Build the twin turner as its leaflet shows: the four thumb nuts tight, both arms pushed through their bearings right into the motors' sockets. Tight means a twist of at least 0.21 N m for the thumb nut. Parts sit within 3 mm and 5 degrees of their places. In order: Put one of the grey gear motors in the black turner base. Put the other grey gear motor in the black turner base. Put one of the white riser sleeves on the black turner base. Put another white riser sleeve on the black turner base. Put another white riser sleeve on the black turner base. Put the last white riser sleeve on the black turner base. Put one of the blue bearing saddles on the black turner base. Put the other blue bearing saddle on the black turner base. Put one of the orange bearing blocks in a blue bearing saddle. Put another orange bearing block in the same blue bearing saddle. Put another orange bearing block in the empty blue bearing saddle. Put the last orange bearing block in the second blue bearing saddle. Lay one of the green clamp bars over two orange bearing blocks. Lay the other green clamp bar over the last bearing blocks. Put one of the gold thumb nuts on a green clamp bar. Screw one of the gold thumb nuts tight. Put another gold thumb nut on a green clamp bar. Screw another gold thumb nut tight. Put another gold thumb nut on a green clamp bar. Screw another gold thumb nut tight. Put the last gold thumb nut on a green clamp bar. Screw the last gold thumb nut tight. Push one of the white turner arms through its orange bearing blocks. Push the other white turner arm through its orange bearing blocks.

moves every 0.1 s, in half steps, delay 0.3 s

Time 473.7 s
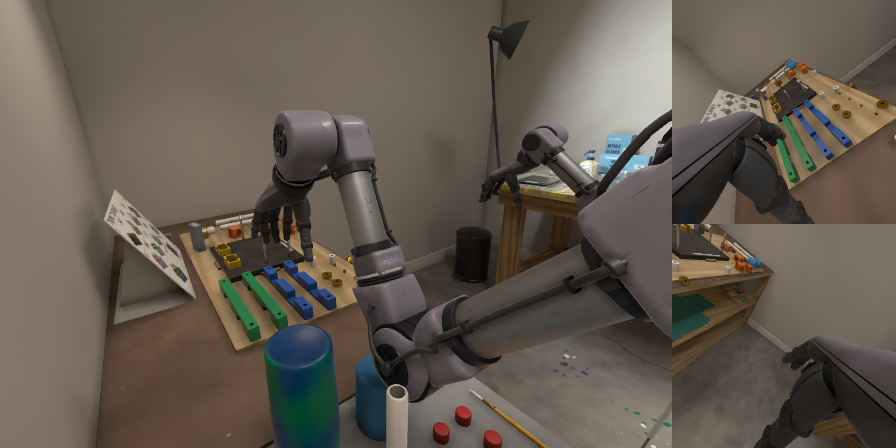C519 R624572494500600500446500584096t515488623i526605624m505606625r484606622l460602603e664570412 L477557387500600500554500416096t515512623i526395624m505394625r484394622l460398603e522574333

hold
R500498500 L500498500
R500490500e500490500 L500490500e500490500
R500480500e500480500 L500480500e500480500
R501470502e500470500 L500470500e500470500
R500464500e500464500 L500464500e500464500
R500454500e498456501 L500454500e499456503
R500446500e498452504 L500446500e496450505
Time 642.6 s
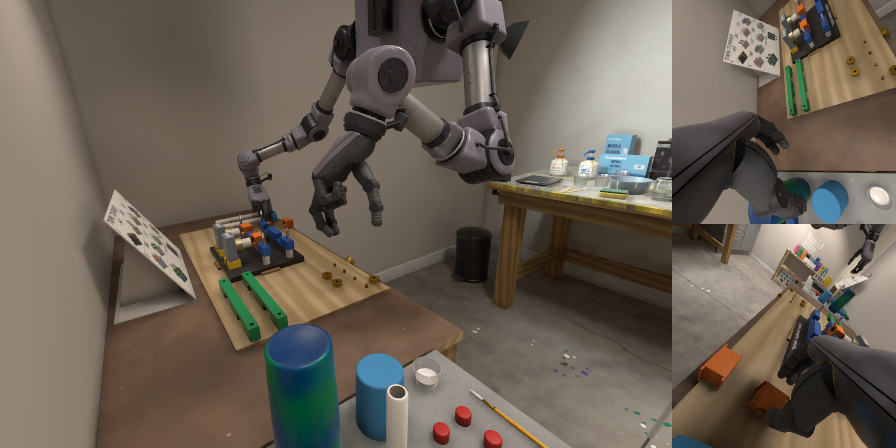C519 R421598567500600500549500413041t515519624i523575625m505575625r489540566l473538560e476513588 L505543372517592466587470461065t515493625i524414625m505413625r489460566l473463560e574526417

Rt501511498i500496499m500496499r500500497
Rt501511498i500494499l500500498
Rt501511498m500494499r500500497l500500498
Rt501512497i500494499m500494498r500501498
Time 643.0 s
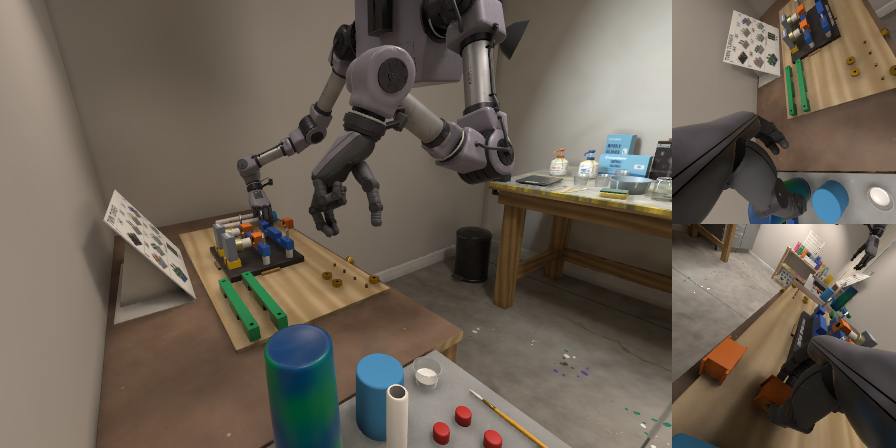C519 R421604567500600500548500412030t515524624i522569625m505569625r489540566l473538559e475514584 L505543372517592466587470461065t515493625i524414625m505413625r489460566l473463560e574526417

R500500500t501514497r500501498l500501498
R500496500500502500500t502515497i499493499m500494498
R500472500500504500500t502516496i499493498m500493498r500500499
R498446501500510500500
R498430504500520500500t502517495i499491497m500491497r500500499l500500499
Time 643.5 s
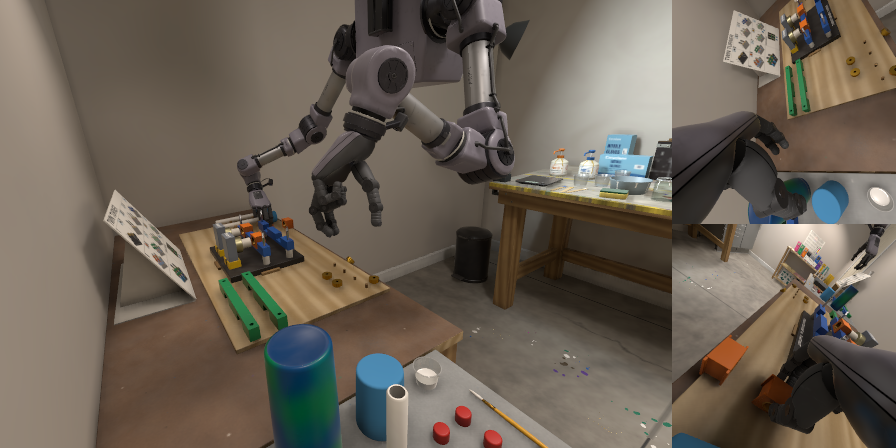C519 R421604567500600500548500412027t515525624i522568625m505568625r489541562l473538556e475514584 L505543372517592466587470461065t515493625i524414625m505413625r489460566l473463560e574526417

R498428501500530500500t502518495i499490498
R501430497500536500500t502519494m500490496r500501499
R502432496499538498500t502521494i499489497r500501499l500501499
R504438492497538499500
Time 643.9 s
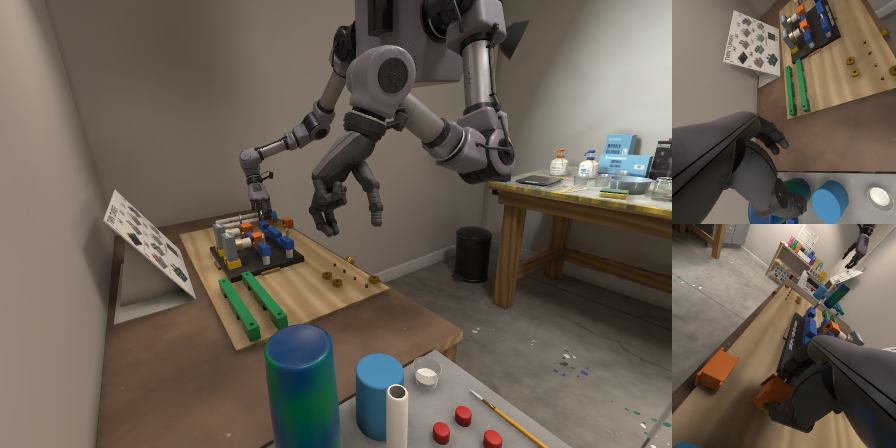C519 R421595567500600501541501409027t515526624i522568625m505568625r488541561l473539555e479510595 L505543372517593466587470461065t515493625i524414625m505413625r489460566l473463560e574526417

R504444488498536501500t502522493i499488496m500489496r500500499
R504450481498538501500t502524493r500500499l500500499
R506456477497538499500t502525492i499488497m500488496r500500499
R508462470497538499500t503526491i499487496m500488495r500500499l500500499
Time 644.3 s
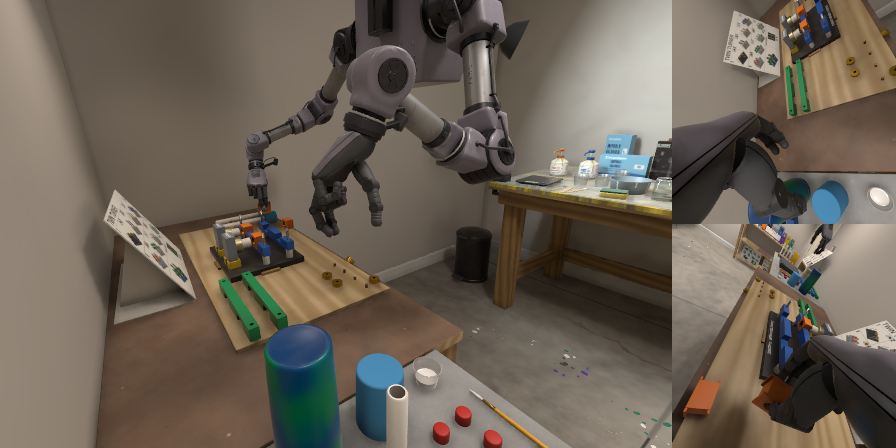C519 R421581567500600501516501401026t515526624i522568625m505568625r488542559l472539554e482495611 L505543372517593466587470461065t515493625i524414625m505413625r489460566l473463560e574526417

R509468464500536500500
R513474455500536500500t504528490i499486496m500486495r500501499
R515478448498536501500
R518486442497536499500t504530489i499485495m500485494r500501499l500501499
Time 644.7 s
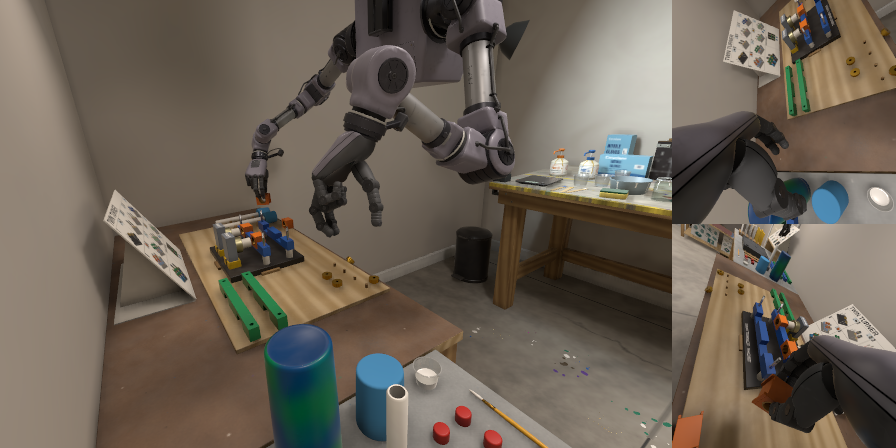C519 R423572562500600501488501401026t515526624i522568625m505568625r488542558l472539553e479476620 L505543372517593466587470461065t515493625i524414625m505413625r489460566l473463560e574526417

R517494437498536501500
R516500435498538501500
R514504439499538503500
R513508448501538502500
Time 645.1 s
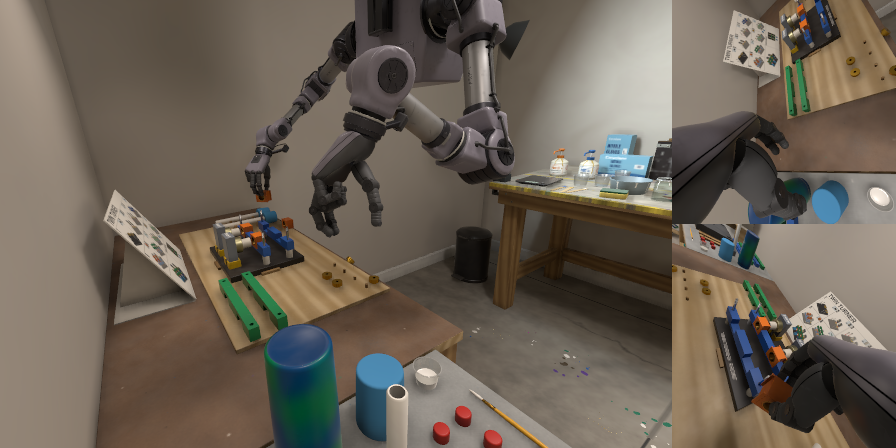C519 R426567551501600501464501407026t515527624i522568625m505568625r488543557l472540552e483476622 L505543372517593466587470461065t515493625i524414625m505413625r489460566l473463560e574526417

R513512452500536500500
R513520452500536500500
R512532453501536502500
R511544463501530502500
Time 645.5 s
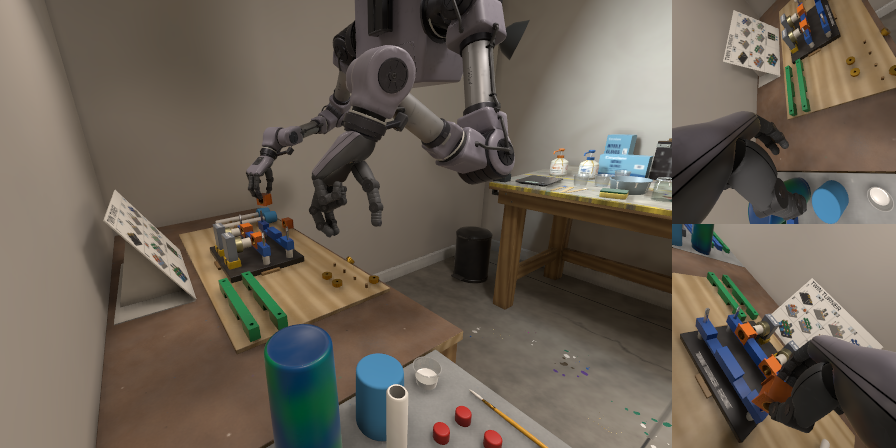C519 R429568539500600500439500421026t515526624i522567625m505567625r488543557l472540552e502504611 L505543372517592466587470461065t515493625i524414625m505413625r489460566l473463560e574526417

R507548475500524500500
R504540488500518500500
R501528494501512502500
R500516500
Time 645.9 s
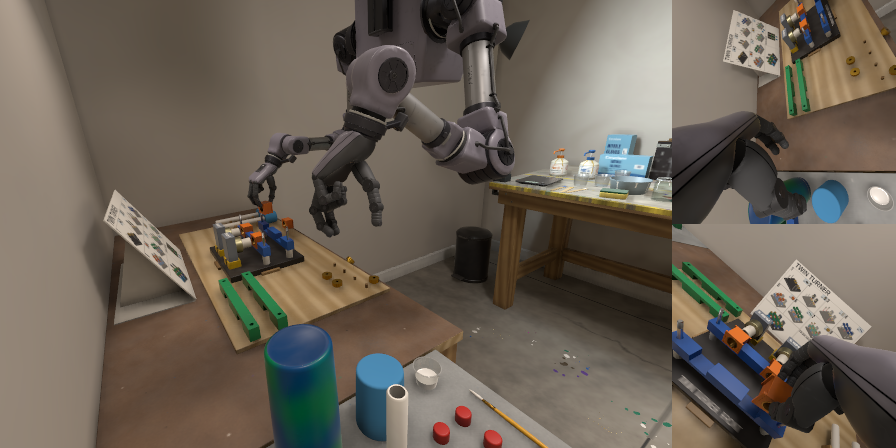C519 R431574529500600500421500438026t515526624i522567625m505567625r488543557l472540552e518523589 L505543372517592466587470461065t515493625i524414625m505413625r489460566l473463560e574526417

R500506500500502500500
hold
hold
hold
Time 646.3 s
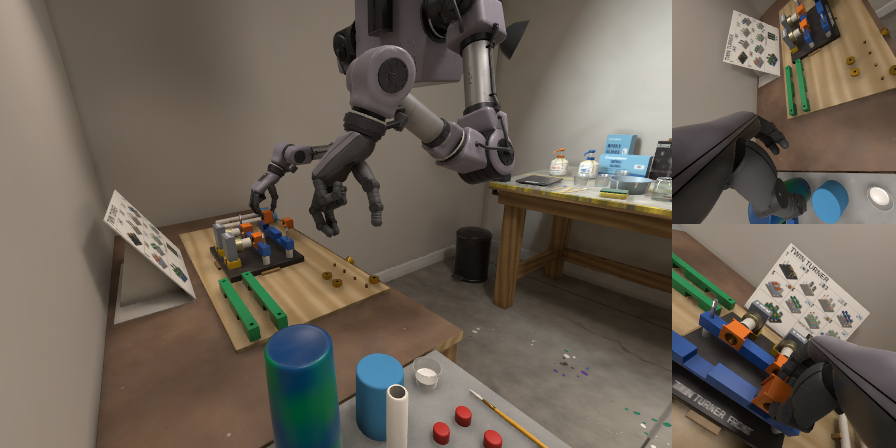C519 R432580528500600500416500446026t515526624i522567625m505567625r488543557l472540552e523527580 L505543372517592466587470461065t515493625i524414625m505413625r489460566l473463560e574526417

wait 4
R494502499500500490500
R488506496501500480500
R482508495501500473500
R485508496502500474500
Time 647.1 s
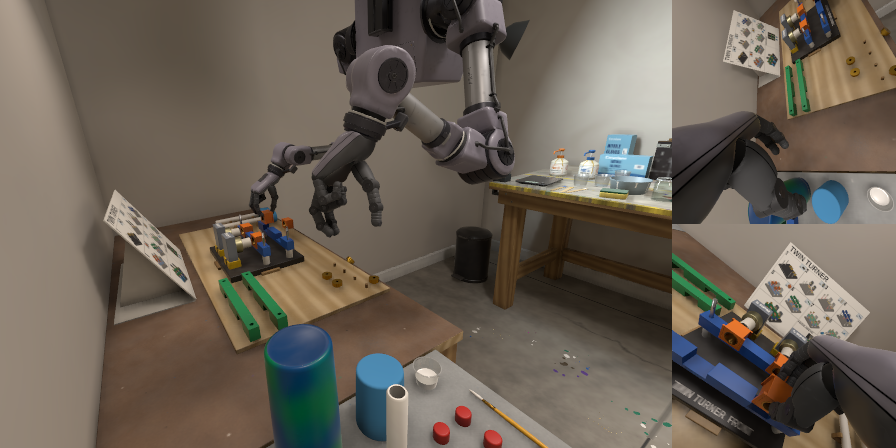C519 R432581528500600500416500446026t515526624i522567625m505567625r488543557l472540552e523527580 L505543372517592466587470461065t515493625i524414625m505413625r489460566l473463560e574526417

R491508497501500484500
R496508501
R499508503499500498500
R496504505501500502500
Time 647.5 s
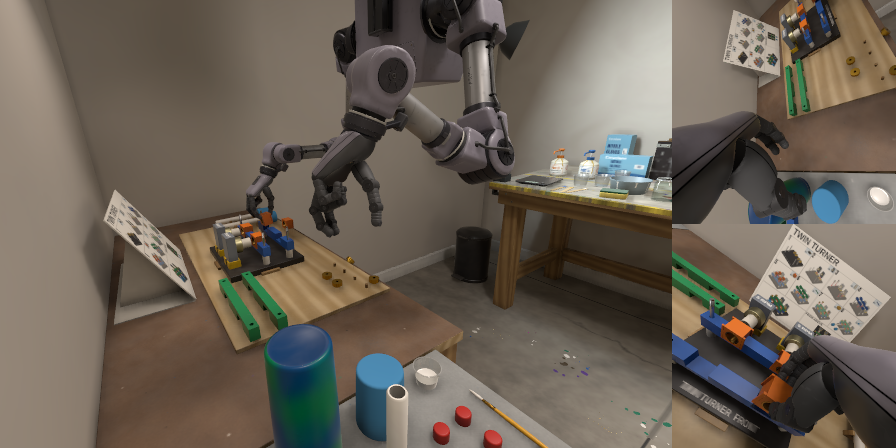C519 R430583527517599501417514446026t515526624i522567625m505567625r488543557l472540552e513528579 L505543372517592466587470461065t515493625i524414625m505413625r489460566l473463560e574526417

R500502500510498508500
R507502493518496512500
R512502492514496510500
R510500500
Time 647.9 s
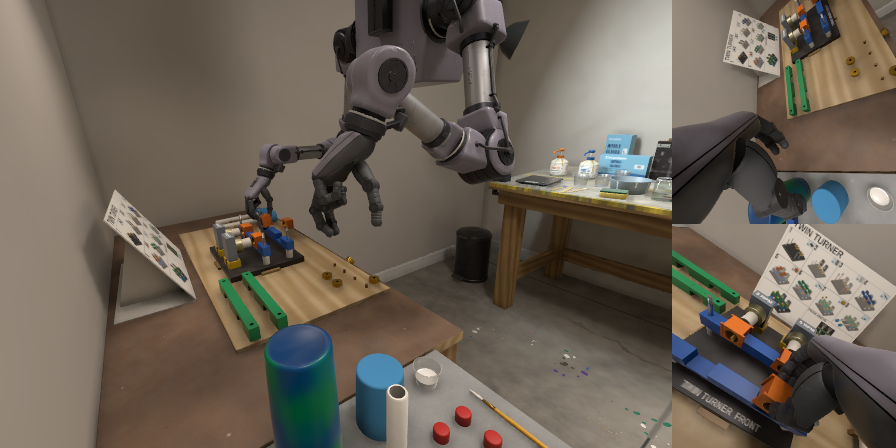C519 R429584527519598501417516446026t515526624i522567625m505567625r488543557l472540552e511528579 L505543372517592466587470461065t515493625i524414625m505413625r489460566l473463560e574526417

R510500508497500509500
R512502506490500517500
R512502506488500518500
R506502505490500514500
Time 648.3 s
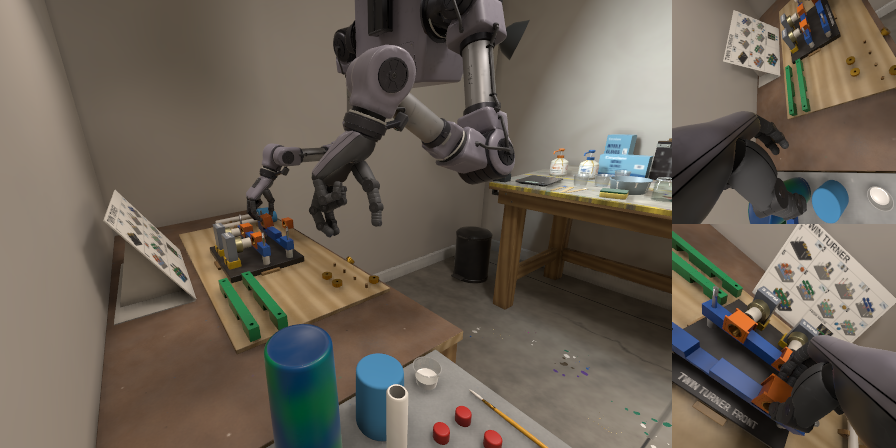C519 R431584527513599510417516446026t515526624i522567625m505567625r488543557l472540552e516530573 L505543372517592466587470461065t515493625i524414625m505413625r489460566l473463560e574526417

R505504504492500510500
R503504501496500508500
R500506500
R500508500
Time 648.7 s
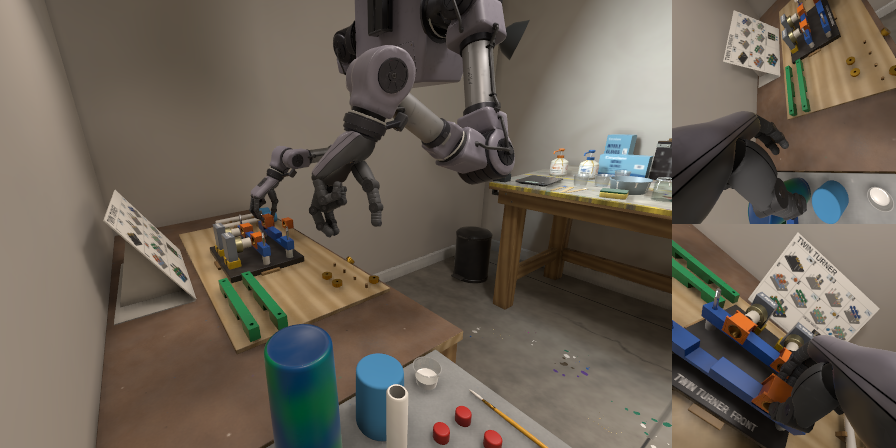C519 R432585528502600503416503445026t515526624i522568625m505567625r488543557l472540552e522528578 L505543372517592466587470461065t515493625i524414625m505413625r489460566l473463560e574526417

hold
hold
hold
hold
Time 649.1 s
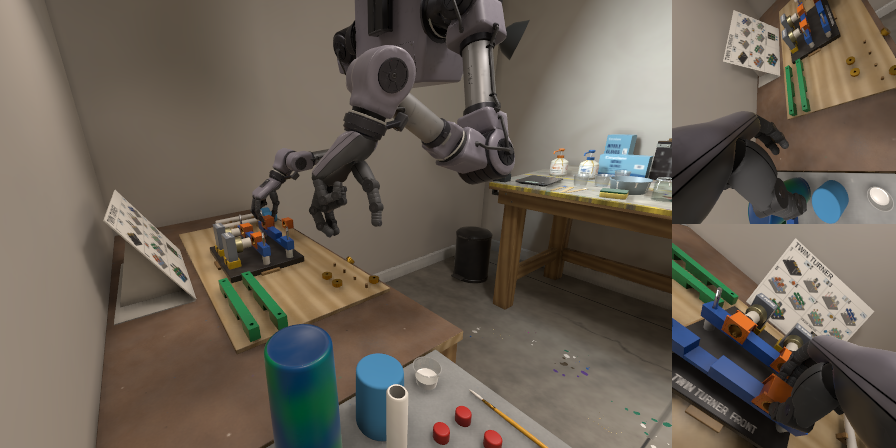C519 R432586528498600501416499445026t515526624i522568625m505567625r488543557l472540552e524528578 L505543372517592466587470461065t515493625i524414625m505413625r489460566l473463560e574526417

hold
R503506501497500502500
R504512502496500505500
R505514504
R501510502t503524492i499489497m500488495r500500499
R501506502500500500500t501508498i500496499m500496498
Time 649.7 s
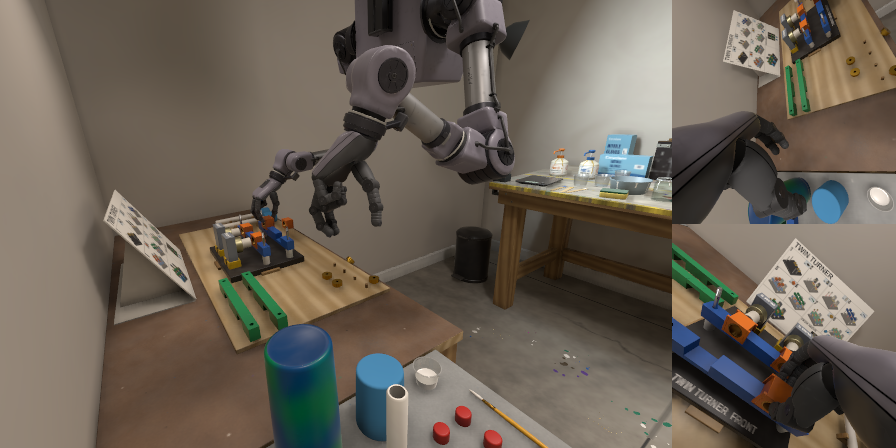C519 R432587528498600500416498445026t515526624i522568625m505567625r488543557l472540552e525527578 L505543372517592466587470461065t515493625i524414625m505413625r489460566l473463560e574526417

R503500501t500499500i500501500m500501500r500500501
Rr500500501
Rt500499500
Rt500499500i500500499m500500499
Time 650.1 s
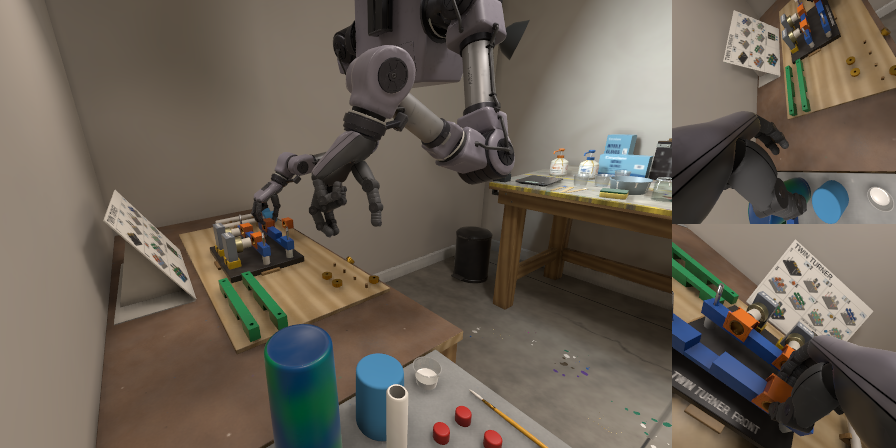C519 R432589528496600499416496445027t515526624i522568625m505568625r488543556l472540552e526527578 L505543372517592466587470461065t515493625i524414625m505413625r489460566l473463560e574526417

Rt500497500i500502500m500502500
R501496502t500497500i500503500m500503500
R501470502i500503500
R499444506t500498500m500502500
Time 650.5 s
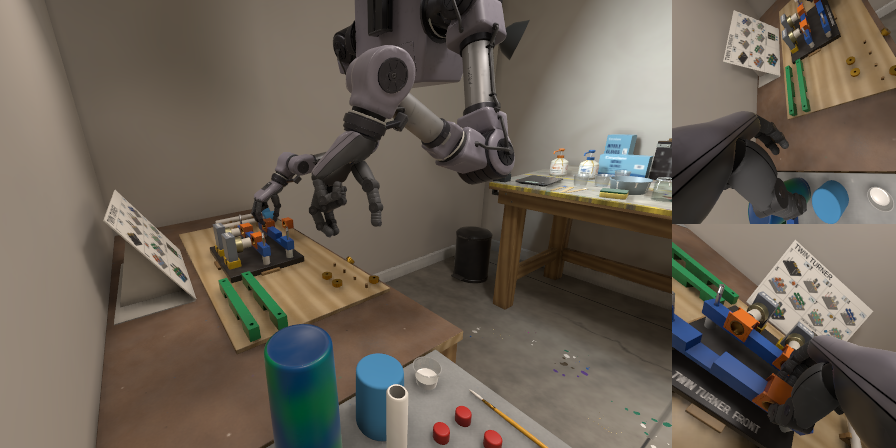C519 R433589528496600499416496445031t515524624i523570625m505570625r488543557l472540552e526527578 L505543372517592466587470461065t515493625i524414625m505413625r489460566l473463560e574526417

R493436525t500495500i500504500m500503500r500498504l500498504
R488444550t500496500r500499505l501498505
R481464578501498497500i500501501r500499505l501498506
R476486596r500499505l500499504
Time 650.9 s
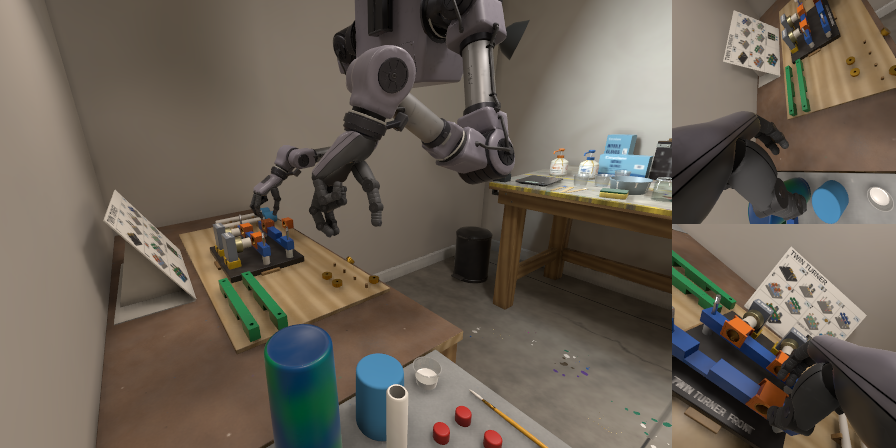C519 R433581529496600499416496445037t515521624i523574625m505573625r488543557l472540552e526526581 L505543372517592466587470461065t515493625i524414625m505413625r489460566l473463560e574526417

R473502606501498497500
R474514603501498497500r500499503l500500501
R476534592501500497500l500500501
R479556580501500497500
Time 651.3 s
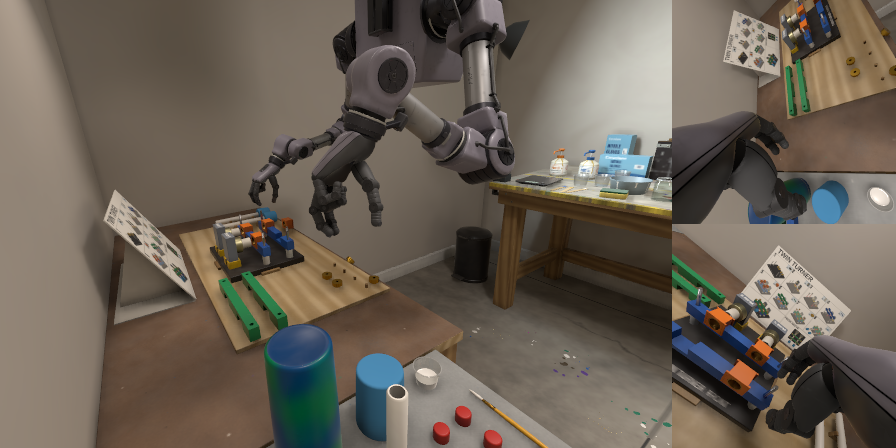C519 R429575543497600499417497445043t515518624i523576626m505576625r489541563l473538558e515512605 L505543372517593466587470461065t515493625i524414625m505413625r489460566l473463560e574526417

R489568551501500497500
R493568529
R497552509
R498534501
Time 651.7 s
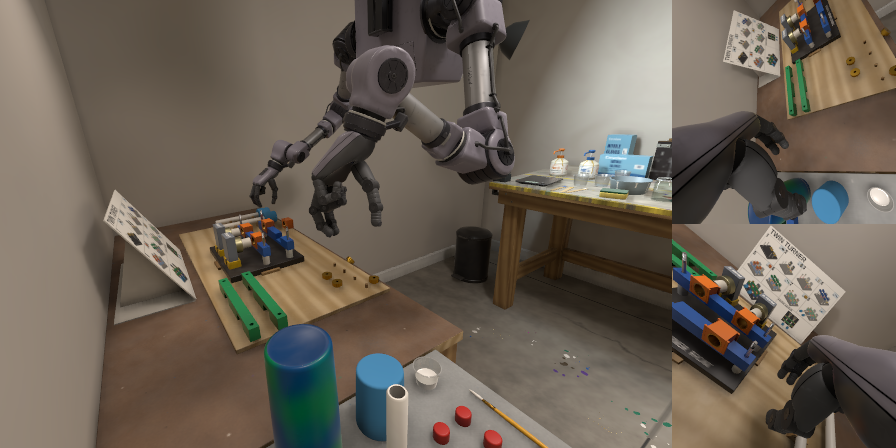C519 R424583565499600499417499444043t515518624i523575626m505576625r489540566l473538559e506497617 L505543372517592466587470461065t515493625i524414625m505413625r489460566l473463560e574526417

R500518500
hold
R500500500
hold
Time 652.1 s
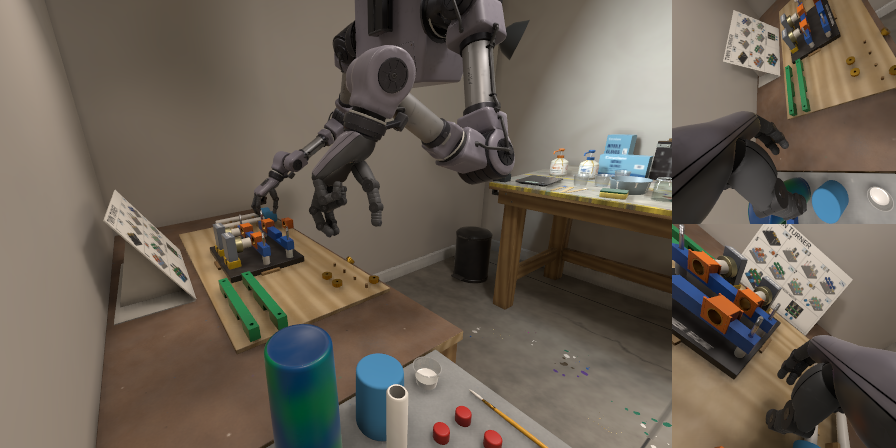C519 R423593567500600499417499444043t515518624i523575626m505576625r489540566l473538559e508505611 L505543372517592466587470461065t515493625i524414625m505413625r489460566l473463560e574526417

hold
hold
hold
R502500499
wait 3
B496501500
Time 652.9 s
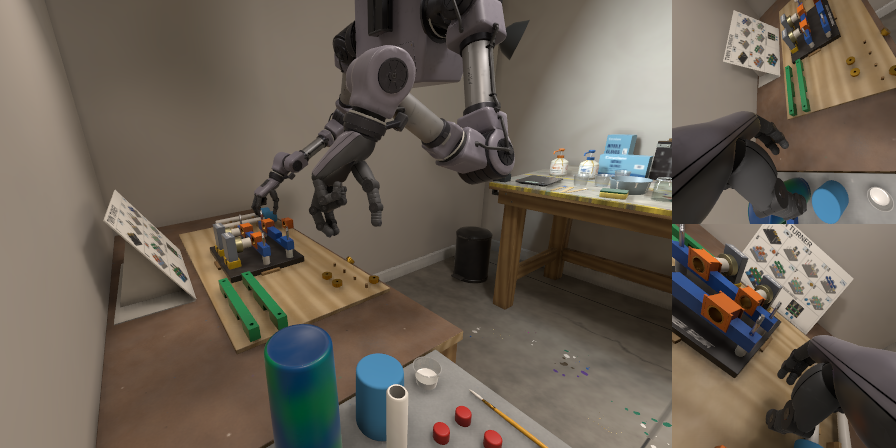C519 R424593567500600500417500444043t515518624i523575626m505576625r489540566l473538559e508506610 L505543372517592466587470461065t515493625i524414625m505413625r489460566l473463560e574526417

B483501500
B467501500
R505502504502498499500 B456501500
B456501500
B465500501
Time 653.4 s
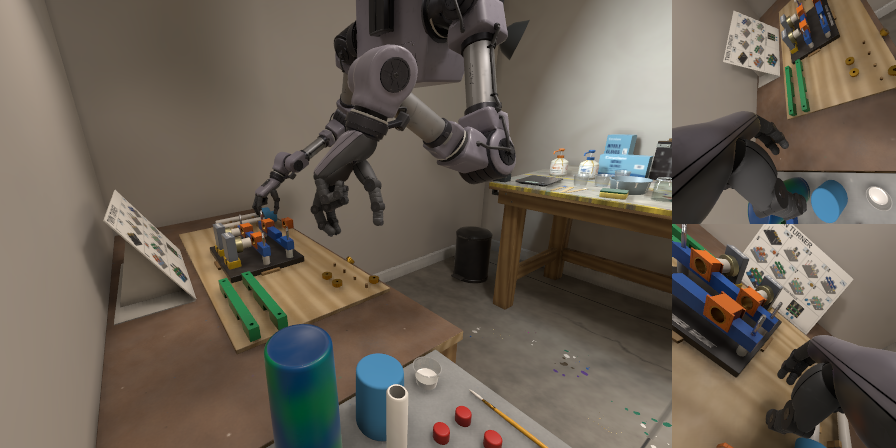C519 R425593567499600500417499444043t515518624i523575626m505576625r489540566l473538559e511506611 L506542373517592466587470461065t515493625i524414625m505413625r489460566l473463560e576526418

B482500501
R497498499
hold
hold
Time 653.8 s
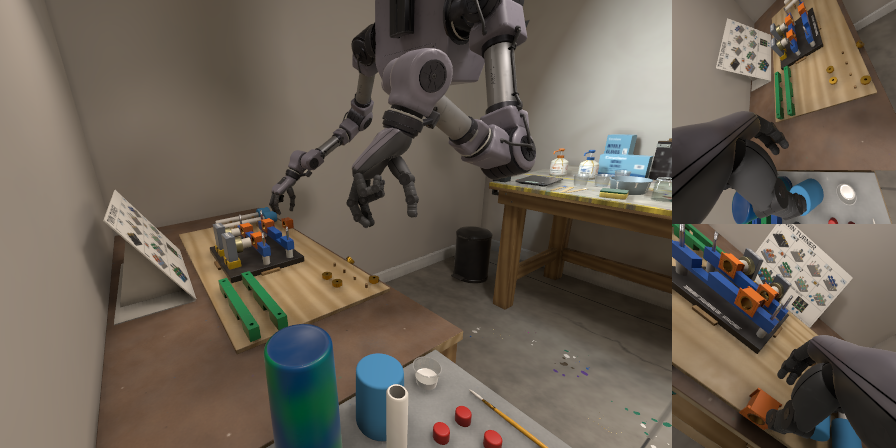C519 R441594577500600500418500443043t515518624i523575626m505576625r489540566l473538559e525506620 L522543382517592466587470461065t515493625i524414625m505413625r489460566l473463560e591526427

hold
hold
hold
R497520499500504500500
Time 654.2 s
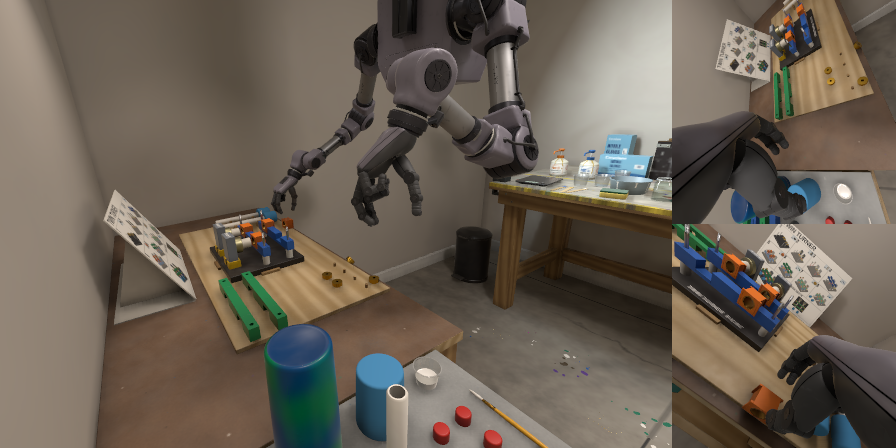C519 R441593577500600500418500443043t515518624i523575626m505576625r489540566l473538559e526506621 L523543383517592466587470461065t515493625i524414625m505413625r489460566l473463560e592526428

R497538499502506499500t500502500i500497500m500499500
R499544496t500505500i499493500m500495500
R499538498500502500500t500509500i499491500m500492500
R499530498t500511500m500490500
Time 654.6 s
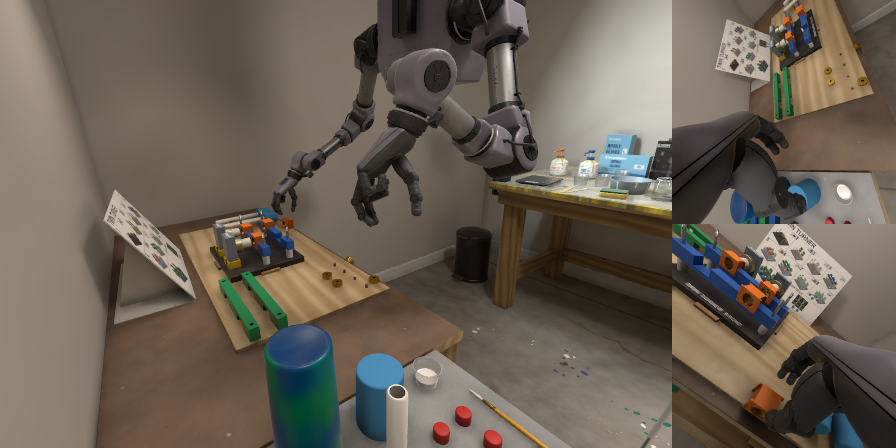C519 R441596577500600500417500444043t515518624i523575626m505576625r489540566l473538559e526507620 L523543383517592466587470461065t515493625i524414625m505413625r489460566l473463560e592526428

R500522500t500504500i499494499m500495500
R500512500t500501500i500497499m500500499
Rt501513497i499492498m500495498r500500499l500500499
Rt503526492i499487496m500490496r500500497l500500497
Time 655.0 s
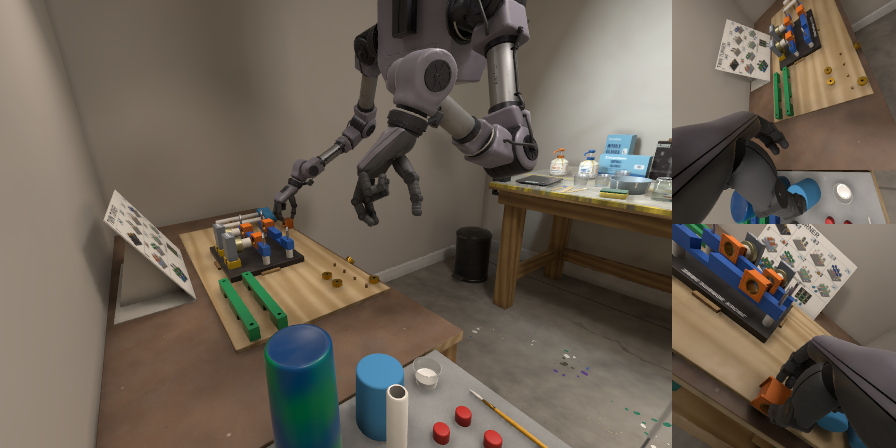C519 R441603577500600500416501446029t515524625i522568626m505568626r489540566l473538559e527513613 L523543383517592466587470461065t515493625i524414625m505413625r489460566l473463560e592526428

R501502502t504534487i499483495m500486495
R501498502r500500497l500500498
R498476501i498482494m500485494r500500497l500500498
R494448499i498481494l500500498
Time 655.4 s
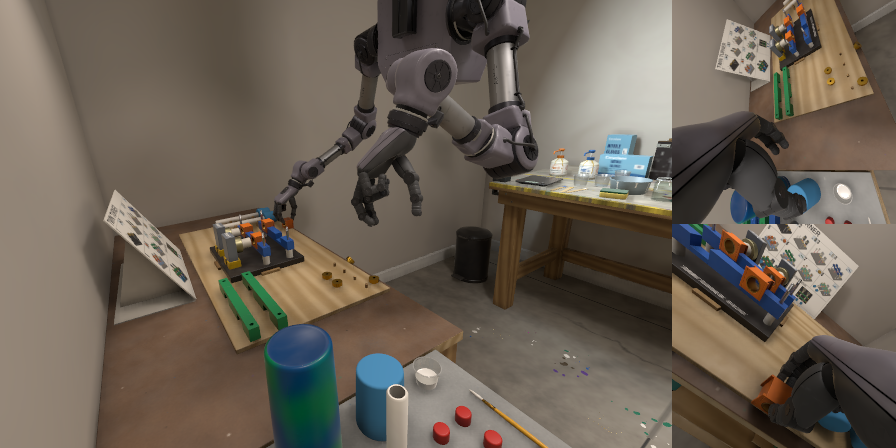C519 R441604577500600501416501446027t515525625i522566625m505567625r489540565l473538558e527514612 L523543383517592466587470461065t515493625i524414625m505413625r489460566l473463560e592526428

R478426493t504530489m500485494r500500497l500500498
R465418488t503528490i499482495m500486495l500501498
R458418485t503527491i499483495m500487495r500501497l500501498
R460424484t503525492i499484495m500488496l500501498
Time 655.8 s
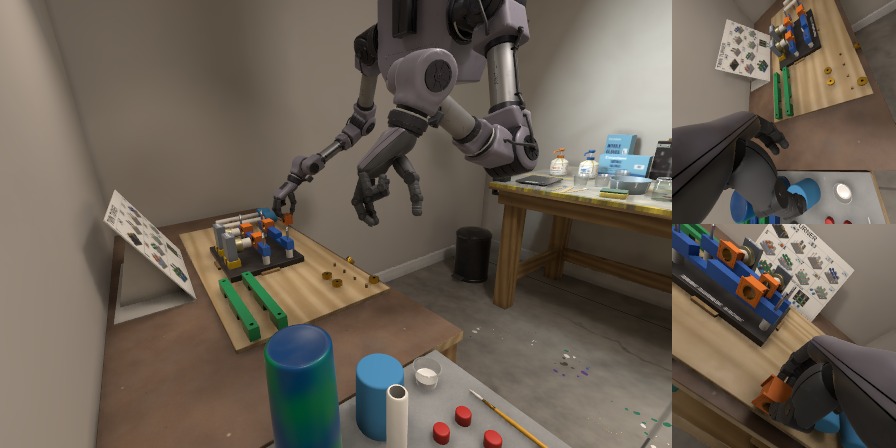C519 R440597577500600501416501446026t515526624i522567626m505567625r489540561l473538555e527511616 L523543383517592466587470461065t515493625i524414625m505413625r489460566l473463560e592526428

R465436485498500501500t503523493i499485496m500489496r500501498l500501498
R470446489t503522493i499486496m500490496r500501498
R479462495t503521494i499487496l500501499
R487476495t503520494m500491497r500501499
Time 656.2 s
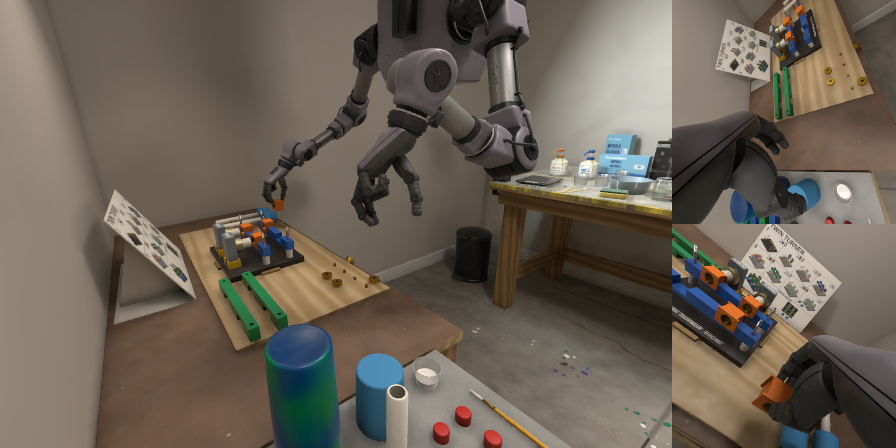C519 R433582574500600501416501446026t514526624i522567626m505567625r488541558l473539553e518501623 L523543383517593466587470461065t515493625i524414625m505413625r489460566l473463560e592526428

R495488496t503521494
Rt503523493i499487496m500490497
R498500501t503526492i499485496m500489496
Rt503526491i499485495
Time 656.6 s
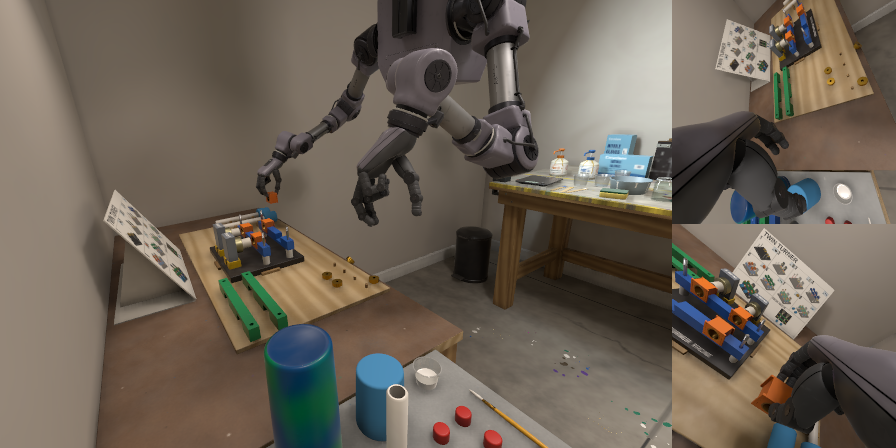C519 R428573572500600500416500446026t515525624i522566626m505567625r488542556l472540551e512495627 L523543383517592466587470461065t515493625i524414625m505413625r489460566l473463560e592526428

hold
hold
hold
hold
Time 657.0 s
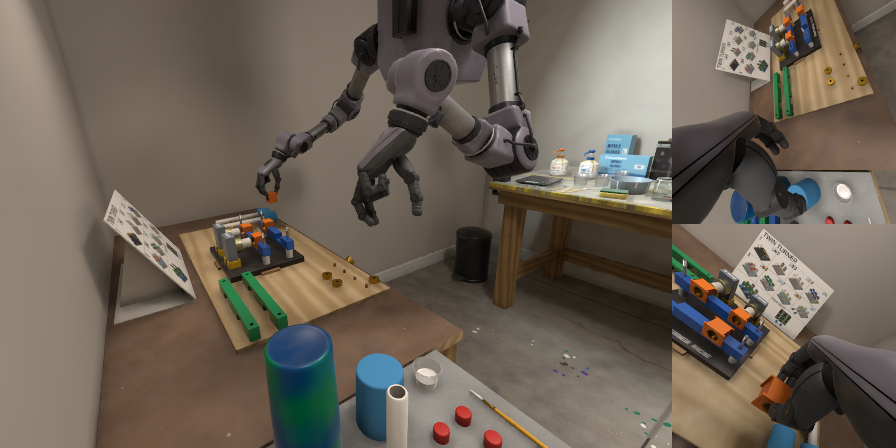C519 R428573572500600500416500446026t515525624i522567626m505567625r488543556l472540551e512495627 L523543383517592466587470461065t515493625i524414625m505413625r489460566l473463560e592526428

R498500501t504527491i499484495m500488495
hold
hold
hold
B501503500
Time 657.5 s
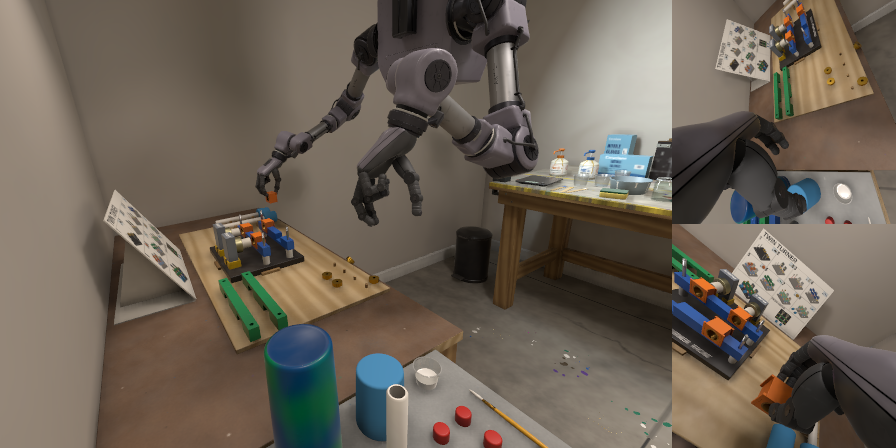C519 R428573572500600500416500446026t515525624i522566626m505567625r488543556l472540551e512495627 L523543383517592466587470461065t515493625i524414625m505413625r489460566l473463560e592526428

B503510500
B507522500
B510534500
B513544500
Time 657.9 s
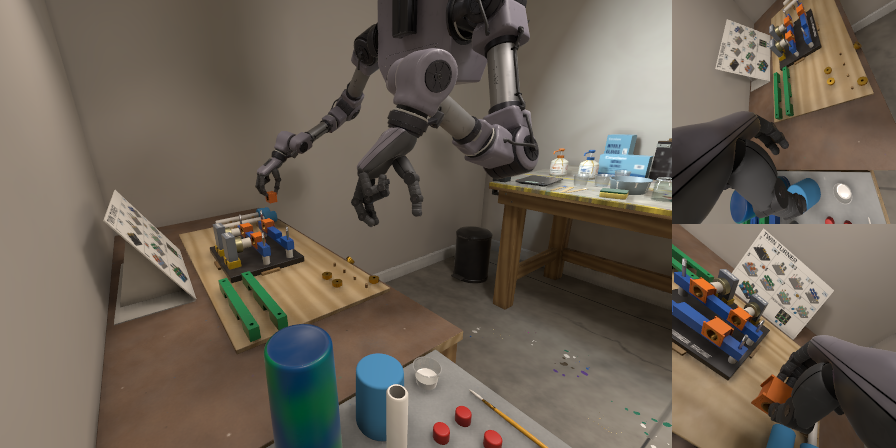C519 R428573572500600500416500446026t515525624i522566626m505567625r488543556l472540551e512495626 L523543382517593466587470461065t515493625i524414625m505413625r489460566l473463560e592526427

B515552500
B517559499
B518563499
B519565499
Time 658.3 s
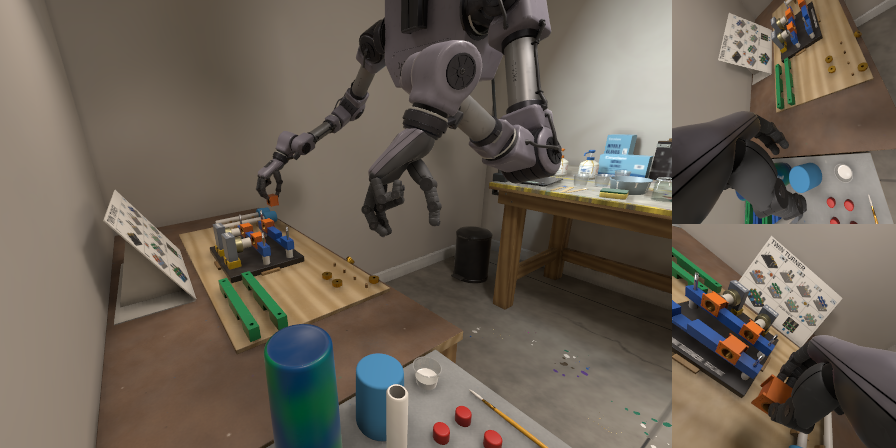C519 R432573557500600500416500446026t515525624i522566626m505567625r488543556l472540551e516495613 L527543367517592466587470461065t515493625i524414625m505413625r489460566l473463560e596526415

B519565500
B518561500
B516556500
B514548500
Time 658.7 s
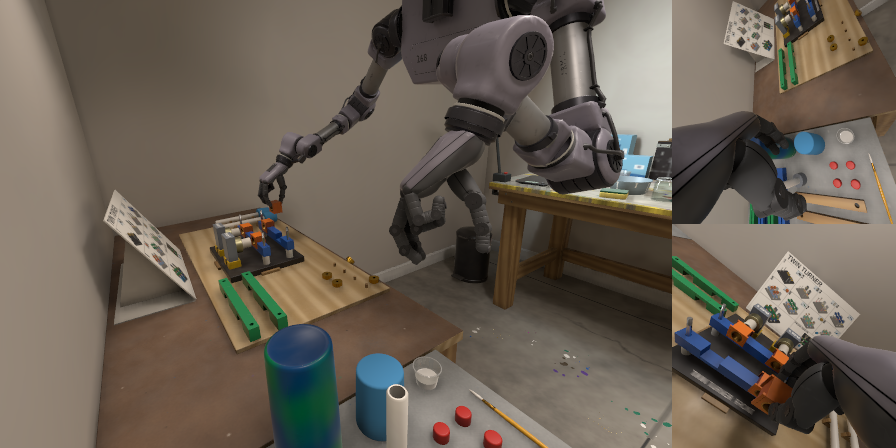C519 R440573530500600500416500446026t515525624i522566626m505567625r488543556l472540551e524495588 L535543340517592466587470461065t515493625i524414625m505413625r489460566l473463560e603526389

B512539500
B509528500
B505517500
hold
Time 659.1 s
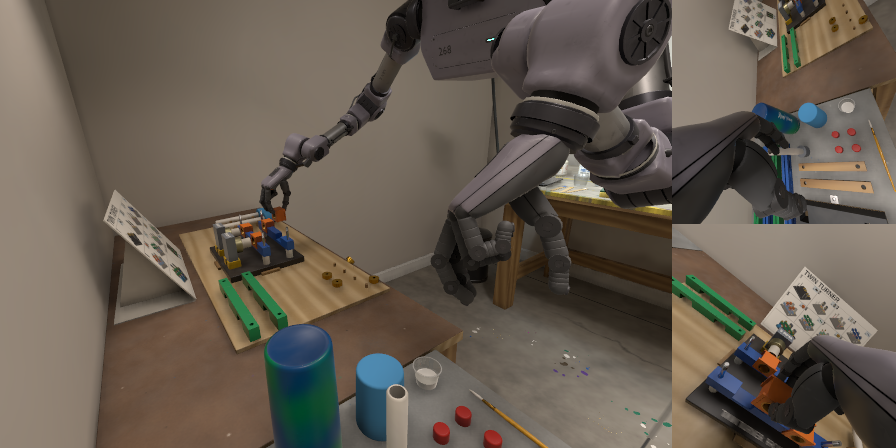C519 R447573507500600500416500446026t515525624i522566626m505567625r488543556l472540551e531495564 L542543317517592466587470461065t515493625i524414625m505413625r489460566l473463560e611526365

hold
hold
hold
hold
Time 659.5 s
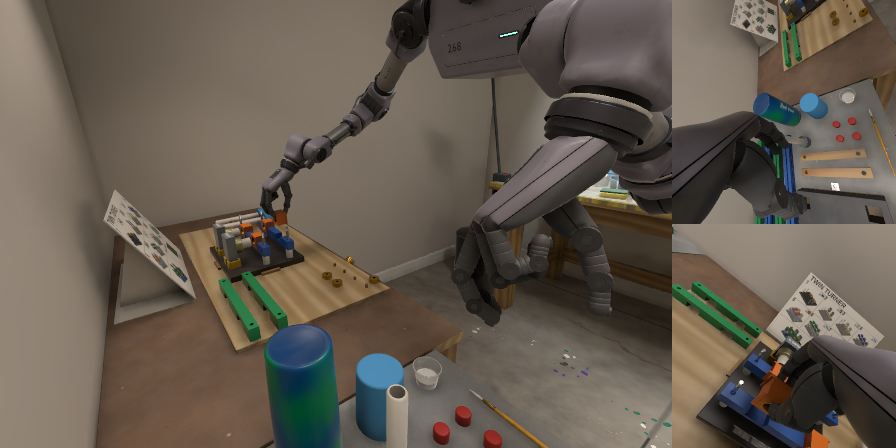C519 R449573501500600500416500446026t515525624i522566626m505567625r488543556l472540551e533495555 L543543311517592466587470461065t515493625i524414625m505413625r489460566l473463560e613526356

hold
R499518503t502527491i499485495
R499536506
R499538503
